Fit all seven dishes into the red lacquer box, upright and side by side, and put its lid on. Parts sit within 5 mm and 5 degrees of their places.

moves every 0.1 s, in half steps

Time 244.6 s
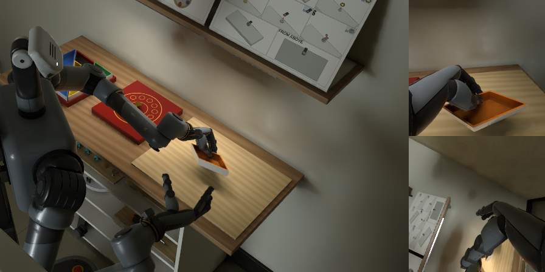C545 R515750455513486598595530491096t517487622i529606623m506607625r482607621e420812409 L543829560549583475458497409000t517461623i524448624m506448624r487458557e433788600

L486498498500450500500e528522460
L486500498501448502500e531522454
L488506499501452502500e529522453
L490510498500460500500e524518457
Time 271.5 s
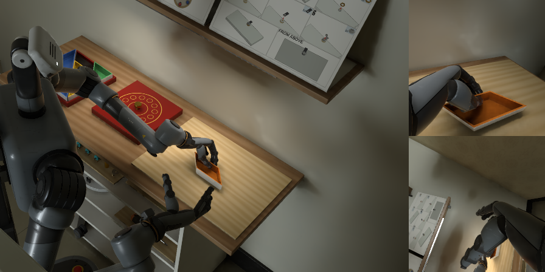C545 R515750455513486598595530491096t517487622i529606623m506607625r482607621e420812409 L545843559545581462434501425003t516463623i524444625m506444624r486457556e428792600

L500498500t500508500i501491500m500491500r500501504
L500494500t500509500i501491500r500502506
L498484501t501506500r500502507
L498472501501500502500i500498500r500501505
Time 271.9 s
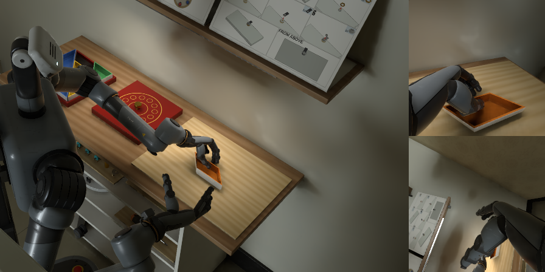C545 R515750455513486598595530491096t517487622i529606623m506607625r482607621e420812409 L545840559545581463434501425019t517471623i525435625m506436624r487460563e428791600

L500466500499500503500r500500504
L500468500500500504500
L500474500500500504500
L500484500498500505500r500500501
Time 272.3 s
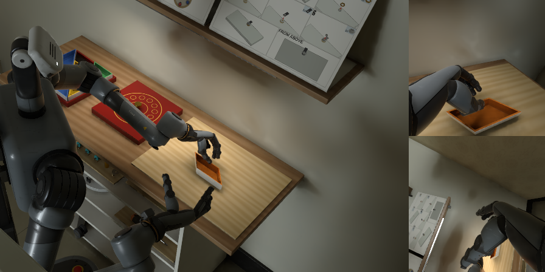C545 R515750455513486598595530491096t517487622i529606623m506607625r482607621e420812409 L545834559542582462434499425019t517471623i525435625m506435624r487459566e429788602

L500494500500500504500
L501500502
L500502500499500503500
L500502500
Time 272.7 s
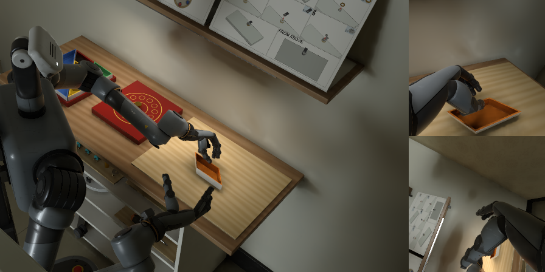C545 R515750455513486598595530491096t517487622i529606623m506607625r482607621e420812409 L545834559540583462434497424019t517471623i525435625m506435624r487460567e430787602

hold
hold
L500504500
L500510500
L500520500502500499500e501504497
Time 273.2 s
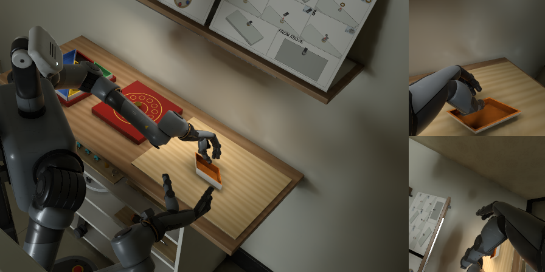C545 R515750455513486598595530491096t517487622i529606623m506607625r482607621e420812409 L545835559540583462434497425019t517471623i525435625m506435624r487460567e430788602

L500528500e500506496
L499532498e501510493
L499532498
L500524500
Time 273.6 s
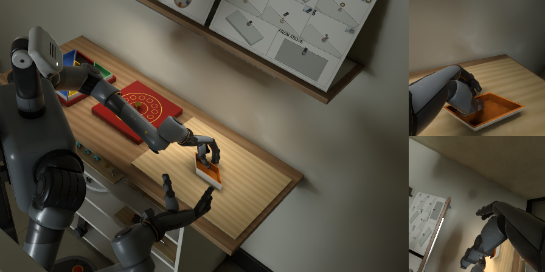C545 R515750455513487598595530491096t517487622i529606623m506607625r482607621e420812409 L545842559541583462434498425019t517471623i525435625m506435624r487460567e430790601

L500514500
L500506500
hold
hold
L500504500500500500500t500498500i500503500m500502500
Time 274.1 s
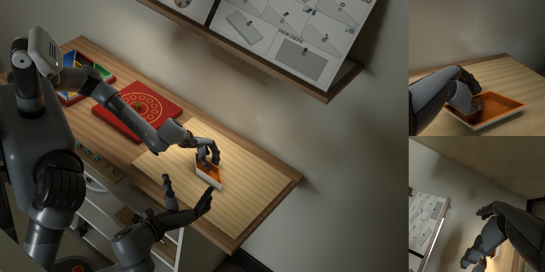C545 R515750455513486598595530491096t517487622i529606623m506607625r482607621e420812409 L545843559541583463434498425019t517471623i525435625m506435624r487460566e430790600

Lt500496500i500505500m500504500
Li499505500m500504500
Lt500497500i499506500m500504500
Lt500497500i499506500m500504500
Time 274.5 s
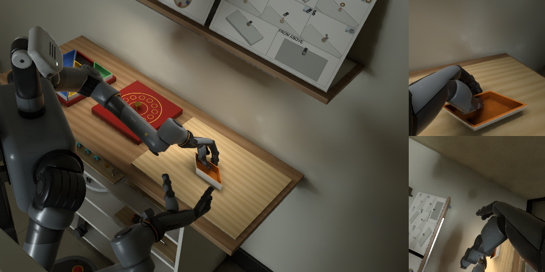C545 R515750455513486598595530491096t517487622i529606623m506607625r482607621e420812409 L545843559541583463434499425009t517467623i524442625m506440624r487460566e430790600

Lt500497500i499506499m500504500
Lt500497500i499506499m500505500
Lt500497500i500501500m500505500
Lt500496500m500505500
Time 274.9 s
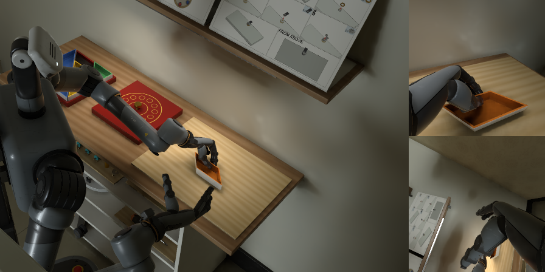C545 R515750455513486598595530491096t517487622i529606623m506607625r482607621e420812409 L546843559541583463434499425002t517464623i524446625m506446625r487460566e430790600

Lm500501500
Lt501487496i499509497m500506497r500500499
Lt503473487i499517493m500513492r500500497
Lt506463478i498522489m500519488
L497498499t506464479r500500497
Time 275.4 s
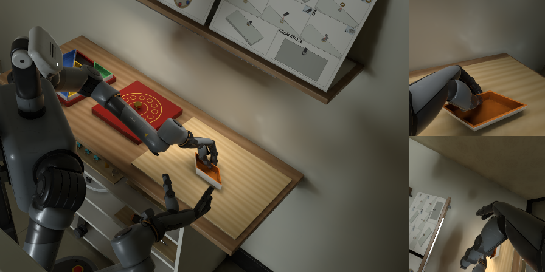C545 R515750455513486598595530491096t517487622i529606623m506607625r482607621e420812409 L546843559541583463434499425000t517461623i524447625m506447624r487460564e430790600

L498488501t506464479i498522489m500519488r500500497
L500474500t506467482i498521490m500518490
L502460499t505473487i499517492m500515492r500500497
L498452501500496500500t504474488i499516493m500514493
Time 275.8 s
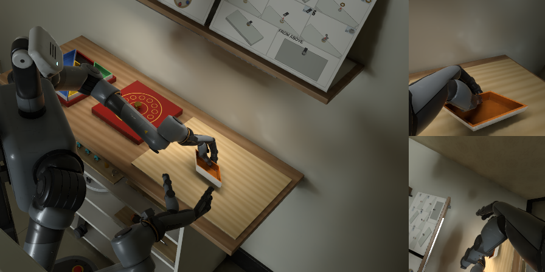C545 R515750455513487598595530491096t517487622i529606623m506607625r482607621e420812409 L545839559541583463434498424000t517461623i524447625m506447624r487460560e430789601

L496450500500488500500t505470485i499518491m500515491r500499497
L494458501500480500500t506467482i498520490m500517490e509492500
L493466499500470500500t506463479i498522489m500519488r500499498e514498491
L490480498500460500500r500499499e517510481
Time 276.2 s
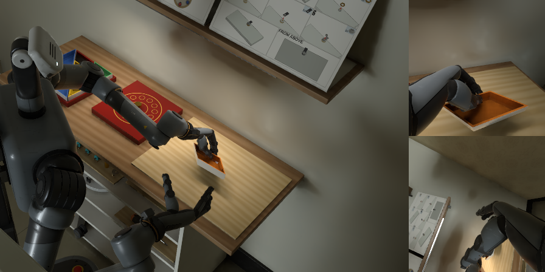C545 R515750455513486598595530491096t517487622i529606623m506607625r482607621e420812409 L544830560546583469446498416000t517461623i524447625m506447624r487458557e431787601

L488490499498454501500r500499499
L487498500498450501500
L487500500500448500500
L487504500501452502500
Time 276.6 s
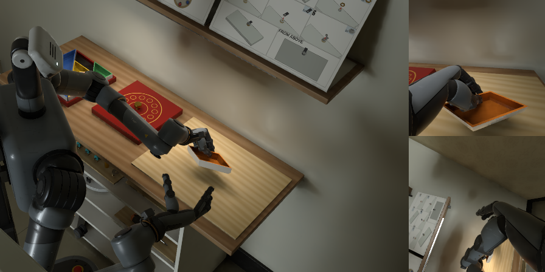C545 R515750455513487598595530491096t517487622i529606623m506607625r482607621e420812409 L542829560554583487479497402000t516461623i524448625m506447624r486458556e437793593

L488508499501458502500e527514458
L493512499500468500500e522510467
L495512498500478500500e515508475
L496512500500486500500
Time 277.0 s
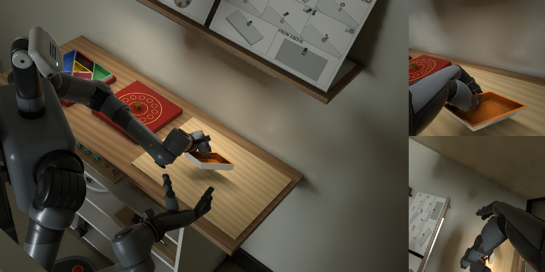C545 R515750455513487598595530491096t517487622i529606623m506607625r482607621e420812409 L540831561555584500504497400000t516461623i524448625m506447624r486458556e441795586

L498508501
hold
hold
hold
L500506500
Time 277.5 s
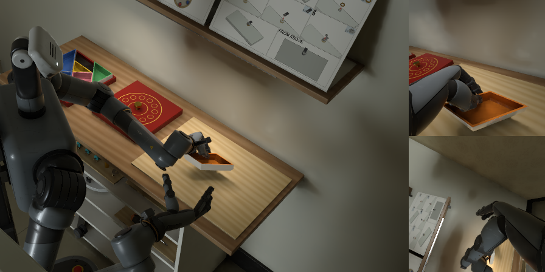C545 R515750455513487598595530491096t517487622i529606623m506607625r482607621e420812409 L540832561555583502507498400000t516461623i524448625m506447624r486458556e441796585

L500512500502498499500
L500520500505498497500
L500528500506498495500t508464479
L498534501506498495500
